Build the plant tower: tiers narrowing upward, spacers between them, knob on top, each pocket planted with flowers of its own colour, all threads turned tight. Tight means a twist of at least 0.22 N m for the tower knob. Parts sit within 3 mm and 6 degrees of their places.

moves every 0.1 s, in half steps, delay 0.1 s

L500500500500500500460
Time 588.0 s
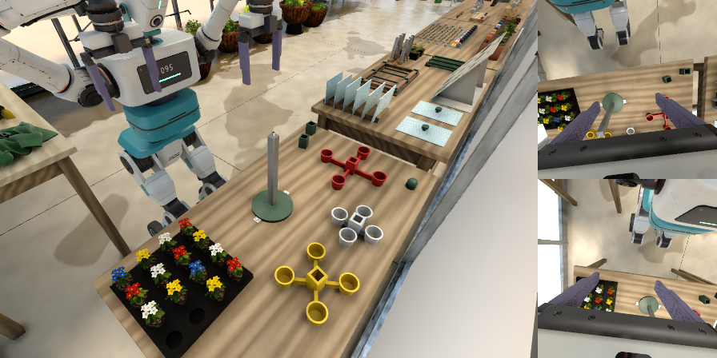C544 R409589420500600500564500577128e340543401 L494587455500600500564500577128e474537526

L506504499502494501460
L514510501503484502460e518516494
L529520502505466507500
L545530505506448512460
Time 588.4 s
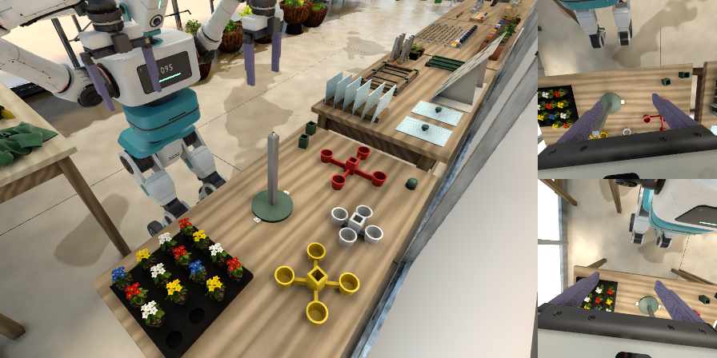C544 R409589420500600500564500577128e339543401 L496589455498600501557500582102e476538525

L555538505506436515466
L559540503505432517500
L558540500502430517500
L558540500500430516500e542554492
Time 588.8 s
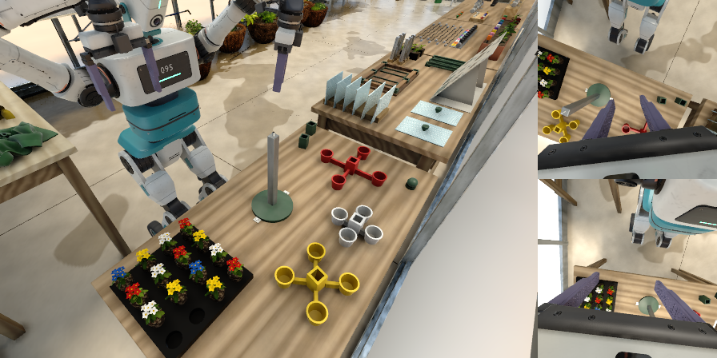C544 R409589420500600500564500577128e339543401 L509597456485599501511500599058e482546520

L560540499498430516500e544554502
L561540497495430516500
L562540496493430515500
L564540497492430514500
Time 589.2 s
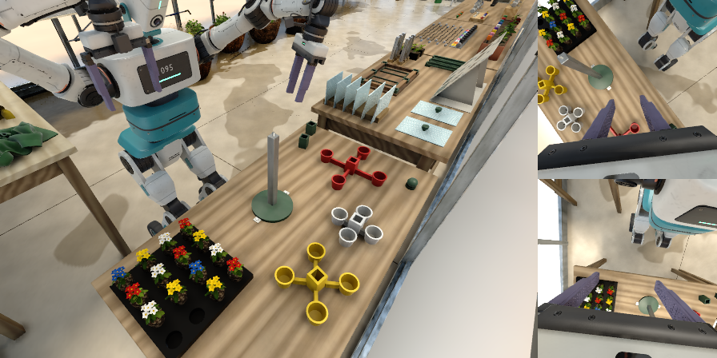C544 R409589420500600500564500577128e339543401 L522606456475596488457500590058e491557519

L565538495490430513500
L566538494487430513500e533532552
L568538495484430510500e535530566
L572538496485430506500
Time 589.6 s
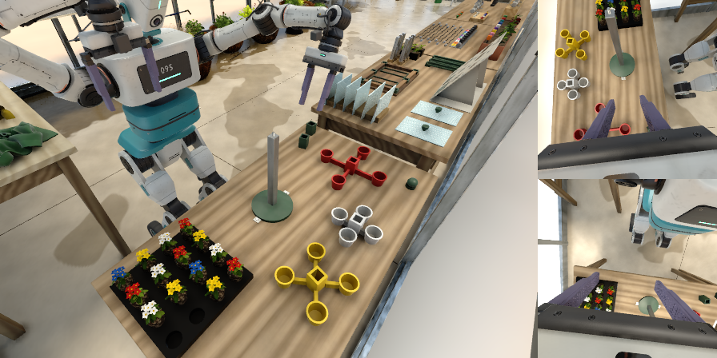C544 R409589419500600500564500577128e339543401 L537615455477591467417499555058e498565527

L571536495483430505500
L572538496482430504500e514516570
L574540500482430501500e512514563
L574544500484432498500e508518555
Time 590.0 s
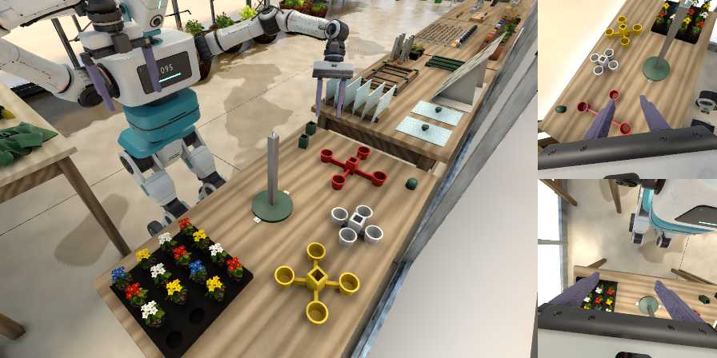C544 R409589420500600500564500577128e339543401 L553624454497585448400500504058e503569542

L568554501485436496500e508524542
L564572502485440496500e509532530
L563588504487444494500e510538516
L559592503488446493500e511540499
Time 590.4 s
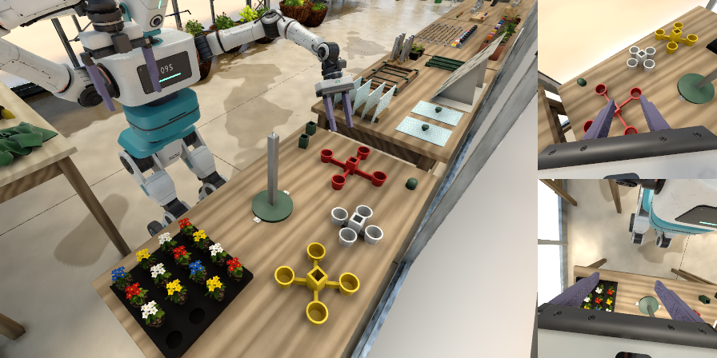C544 R409589420500600500564500577128e339543401 L568638455526579444409500458058e505575551

L555594505489450491500e510542487
L553592507492452491500e508544473
L542574505493460492500e507542472
L529548502495472493500e505538481
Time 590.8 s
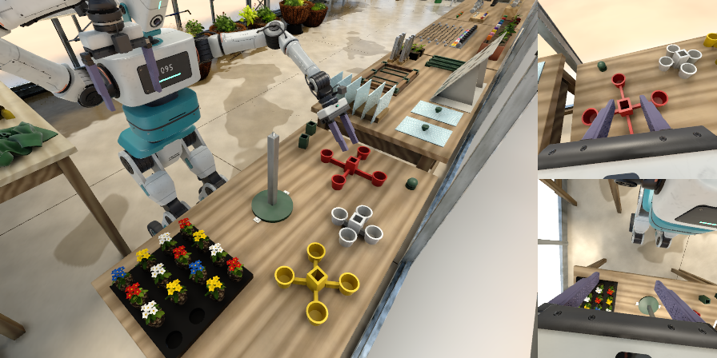C544 R409589420500600500564500577128e339543401 L580658456549573453431500428058e507584548

L519524502497484498500
L509510502498494499500
hold
hold
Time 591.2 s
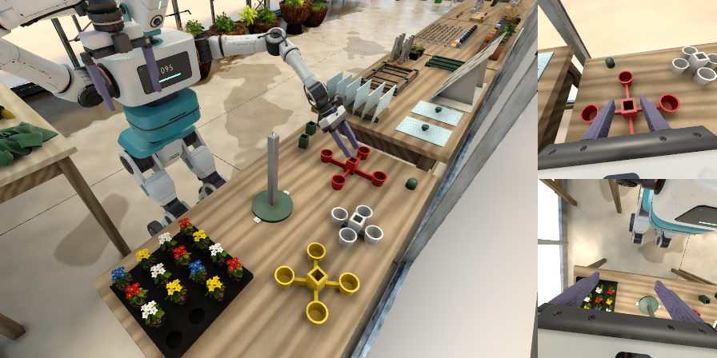C544 R409589420500600500564500577128e339543401 L583663456556571456438500421058e508590545

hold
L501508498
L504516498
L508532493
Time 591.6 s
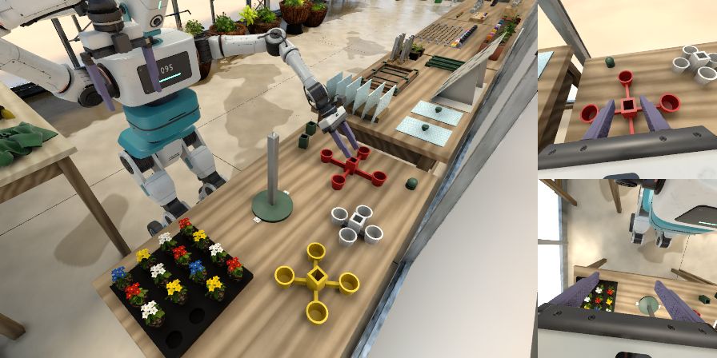C544 R409589420500600500564500577128e339543401 L583664456556571456438500421058e508590545

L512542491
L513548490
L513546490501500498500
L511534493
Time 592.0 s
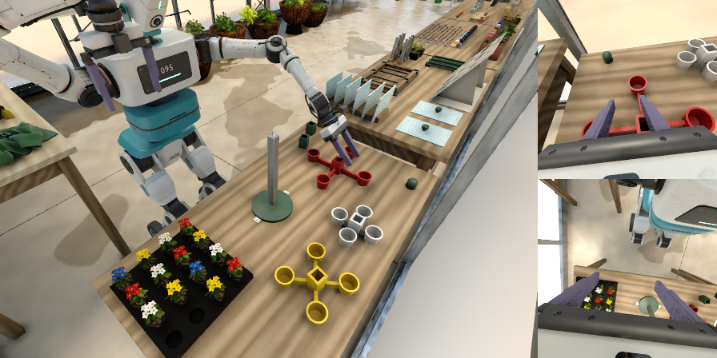C544 R409589420500600500564500577128e339543401 L586674454555571456438500421058e508595540

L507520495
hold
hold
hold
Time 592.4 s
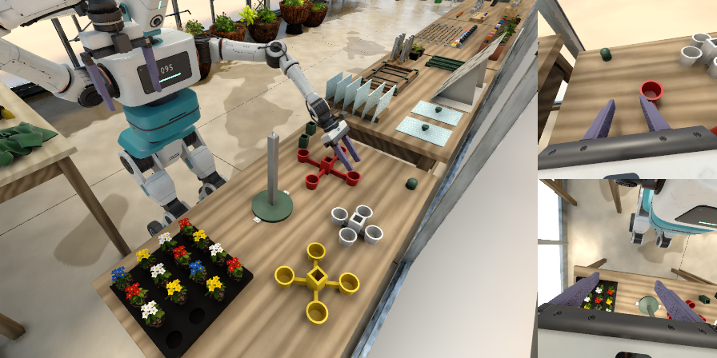C544 R409589420500600500564500577128e339543401 L587677453556571457438501421058e508599537

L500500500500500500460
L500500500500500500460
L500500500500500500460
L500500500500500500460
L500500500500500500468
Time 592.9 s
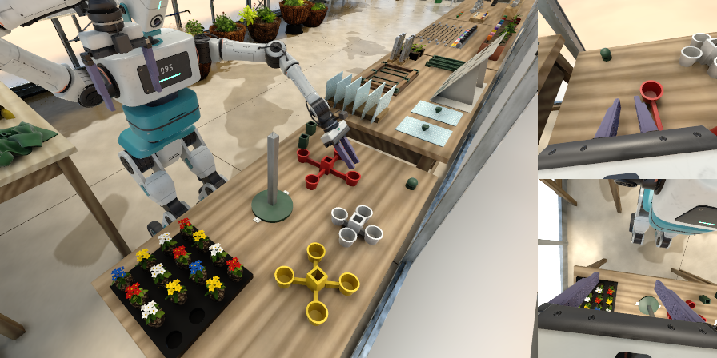C544 R409589420500600500564500577128e339543401 L587677453556571457438501421021e508599537

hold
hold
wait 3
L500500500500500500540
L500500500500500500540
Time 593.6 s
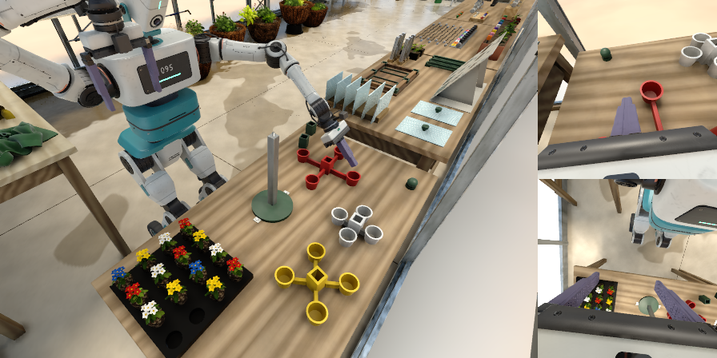C544 R409589420500600500564500577128e339543401 L587677453556571457438501421000e508599537

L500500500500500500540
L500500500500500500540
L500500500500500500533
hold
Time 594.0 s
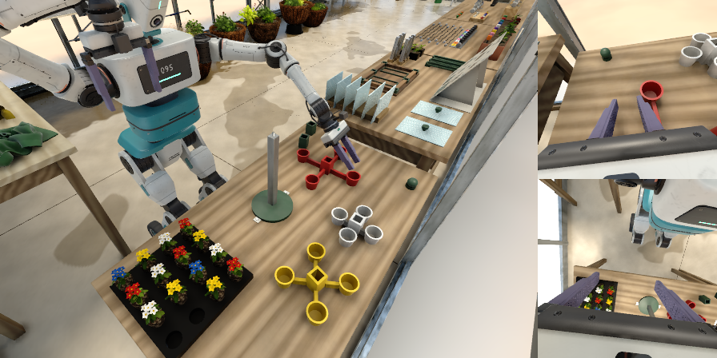C544 R409589420500600500564500577128e339543401 L587677453556571457438501421054e508599537

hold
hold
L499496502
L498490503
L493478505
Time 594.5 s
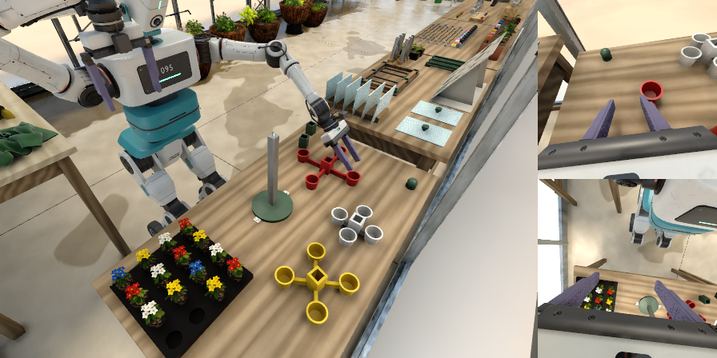C544 R409589420500600500564500577128e339543401 L586677453556571457438501421058e508599537

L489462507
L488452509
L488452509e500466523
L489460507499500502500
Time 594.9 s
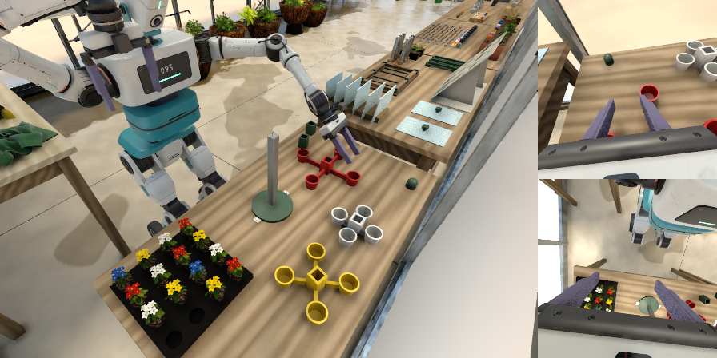C544 R409589420500600500564500577128e340543401 L584668455556570456438501421058e508594542

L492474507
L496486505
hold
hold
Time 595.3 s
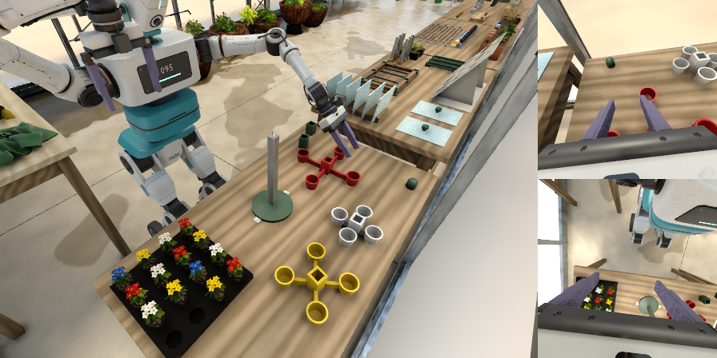C544 R409589420500600500564500577128e340543401 L583663456556571456438500421058e508590545

hold
L487500500
L472500500
L448498502
L428498501
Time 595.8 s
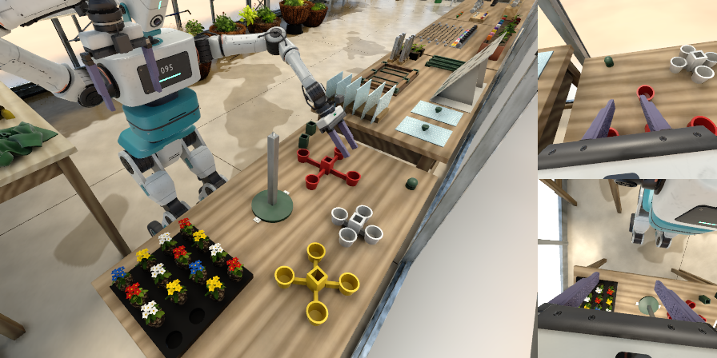C544 R409589420500600500564500577128e340543401 L580663456556571456438500421058e508589547

L418500501
L420500501e498490519
L440500501
L464502500
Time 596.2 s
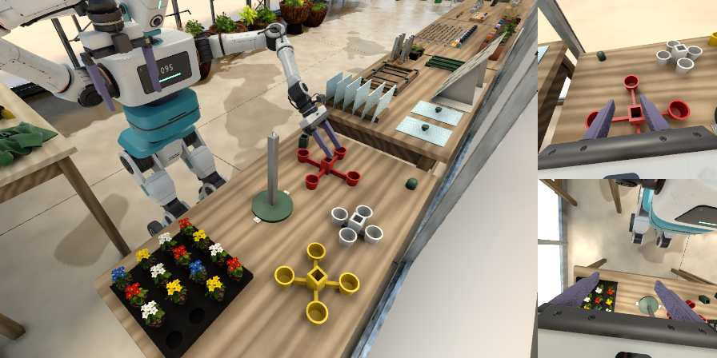C544 R409589420500600500564500577128e340543401 L563663456556570456438500421058e507587553

L484500500
hold
L500500500
hold
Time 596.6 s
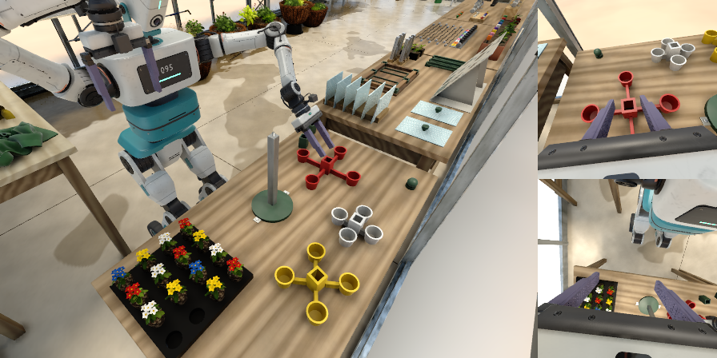C544 R409589420500600500564500577128e340543401 L558663456556571456438500421058e507587554

L501502498
L502508497
L504516495
L508530493
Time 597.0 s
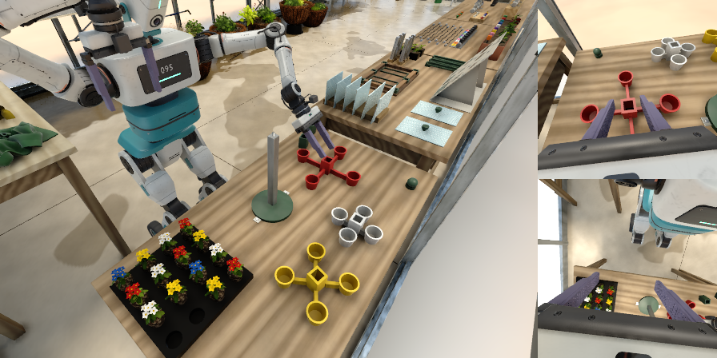C544 R409589420500600500564500577128e339543401 L558664456556571456438500421058e507587554

L512544491
L513550490
L512546491
L508534493e502516478
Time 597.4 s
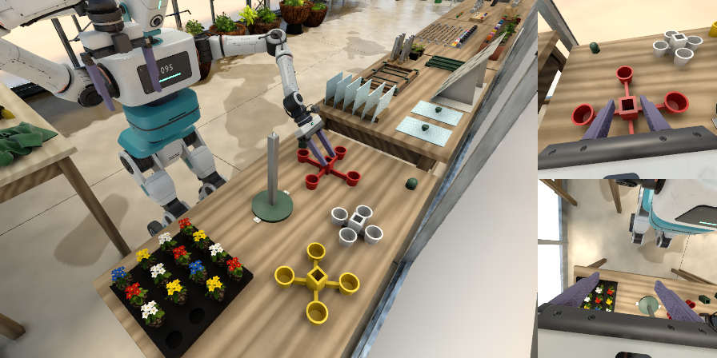C544 R409589420500600500564500577128e339543401 L560672454555571456438500421058e508592550

L505520494
L502508497
L500502500
hold
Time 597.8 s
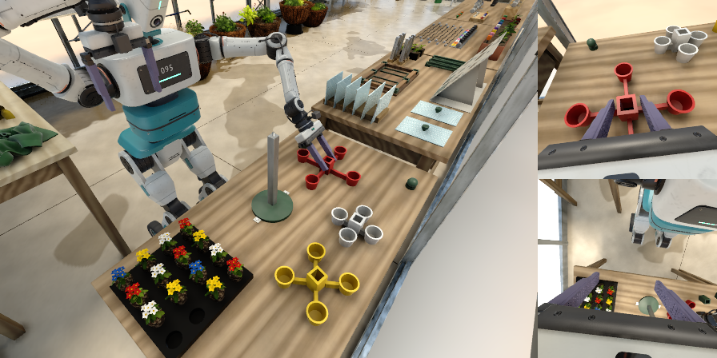C544 R409589420500600500564500577128e339543401 L562677453556571456438500421058e508594547

L500500500500500500460
L500500500500500500460
L500500500500500500460
L500500500500500500460
L500500500502500501490
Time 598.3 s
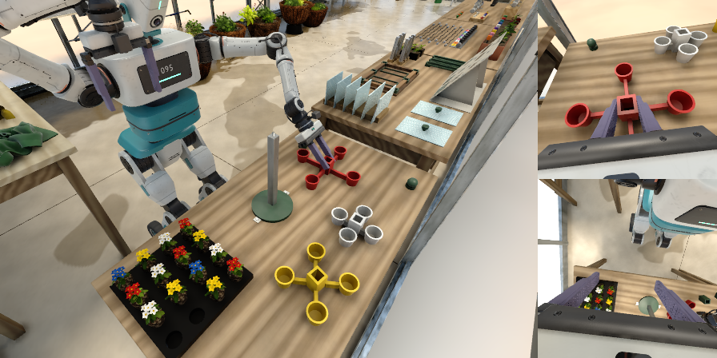C544 R409589420500600500564500577128e340543401 L562677453556571456438500421040e508594547

L500500500502500501490
L500502500500500500490
hold
hold
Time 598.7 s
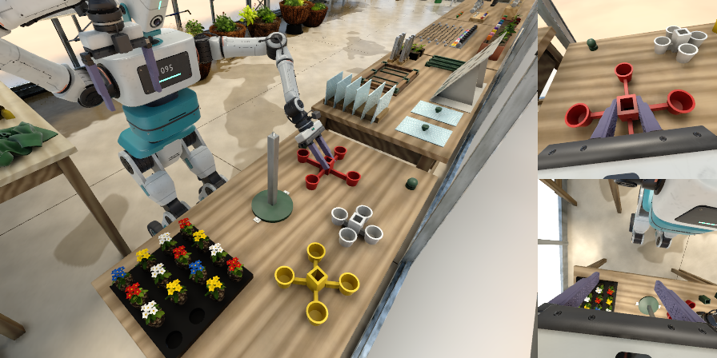C544 R409589420500600500564500577128e340543401 L562677453556571456438500421040e508594547

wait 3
L500490500
L497474500
L488450499
L476434499
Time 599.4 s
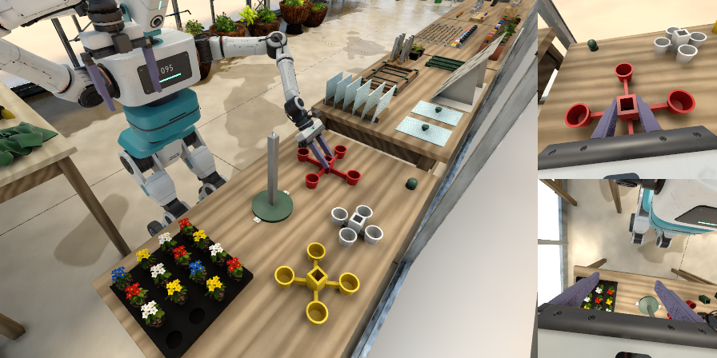C544 R409589420500600500564500577128e340543401 L562675453555571456438500421040e508593548

L457428496e495456516
L439426493
L429426493500502500500
L427428493
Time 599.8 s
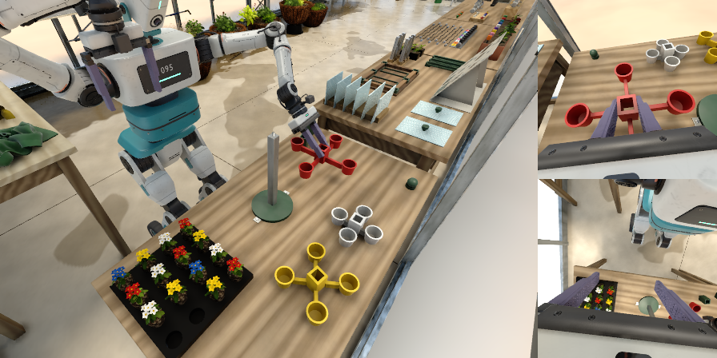C544 R409589420500600500564500577128e340543401 L552660452556571456438500421040e507585551

L428428494
L427430493e490460500
L425430492e488454493
L426428490e487456487
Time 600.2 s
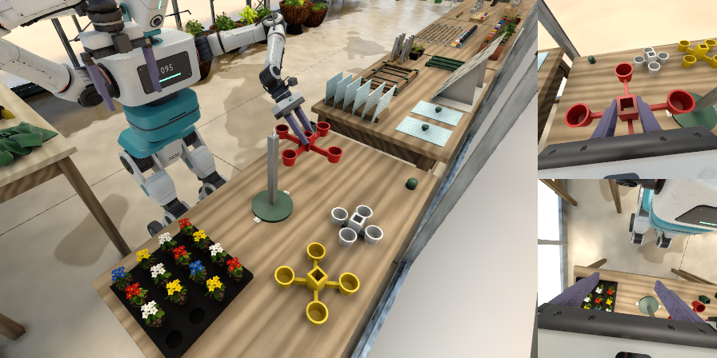C544 R409589420500600500564500577128e340543401 L536644451555571456437500422040e505577553

L431428481500502500500e486456479
L435428472
L439428462
L442428454
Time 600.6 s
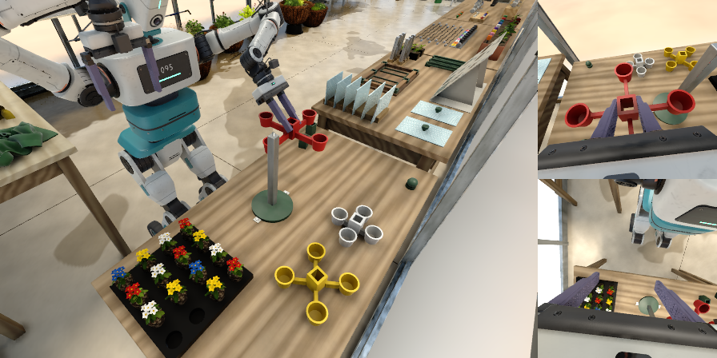C544 R409589420500600500564500577128e340543401 L521628447555571455437500422040e502567549

L443428450
L444430448500502500500e468456447
L446428449e464456449
L447428451e463460450
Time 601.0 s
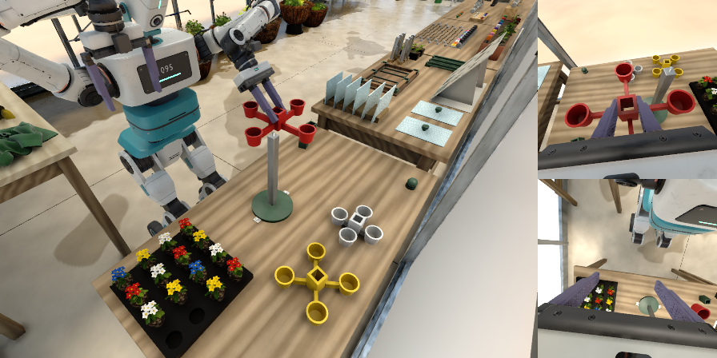C544 R409589420500600500564500577128e340543401 L508612437554571456437500423040e496557537

L448432453
L452438457
L465454467498502499500
L478472480
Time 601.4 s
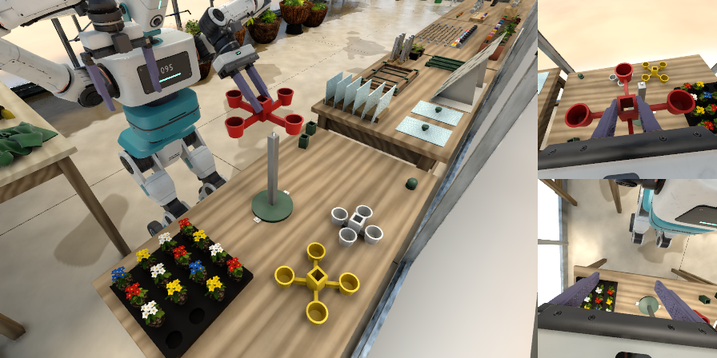C544 R409589420500600500564500577128e340543401 L496597426554571456437500423040e488550526

L492486491
hold
hold
hold
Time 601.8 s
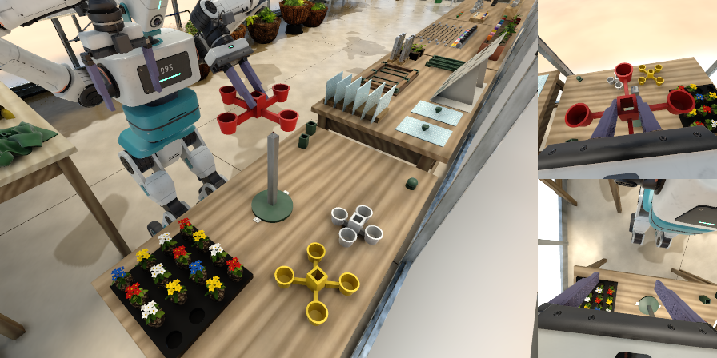C544 R409589420500600500564500577128e340543401 L493594423554571455436500423040e486548523

L505502494
L511502483
L522504466
L532506454
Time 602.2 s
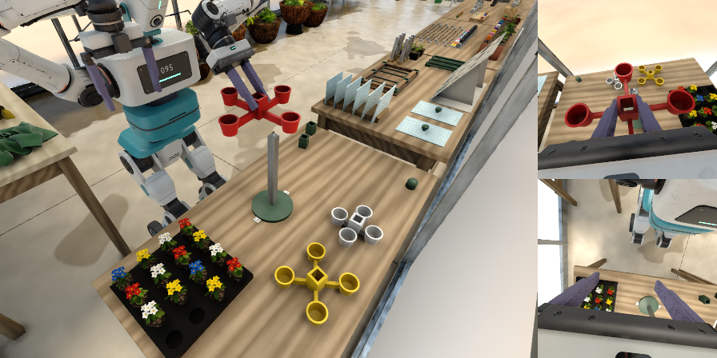C544 R409589420500600500564500577128e339543401 L495594421554571455436500423040e486549522

L538508446
L538508446
L532510454
L523514465
